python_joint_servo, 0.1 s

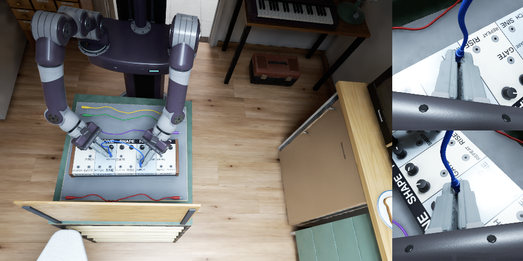R joints 7 44 -2 112 87 46 35, 535 -84 81, 37 68 -63, 89 -46 2, 9. L joints -5 38 1 114 124 29 30, 568 52 84, 59 -46 -66, -61 -79 1, 9. Torso joints 692. Base. Camera 925 106 1111, -43 13 -89, 1 99 14
right.servo_j([0.121, 0.760, -0.044, 1.949, 1.517, 0.808, 0.608])
right.gripper.move(0.009)
left.servo_j([-0.091, 0.668, 0.025, 1.991, 2.162, 0.510, 0.525])
left.gripper.move(0.009)
torso.move(0.692)
base.move(0.000, 0.000, 0.000)

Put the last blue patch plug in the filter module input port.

right.servo_j([0.120, 0.775, -0.039, 1.938, 1.521, 0.805, 0.602])
right.gripper.move(0.000)
left.servo_j([-0.094, 0.681, 0.030, 1.983, 2.169, 0.508, 0.519])
left.gripper.move(0.000)
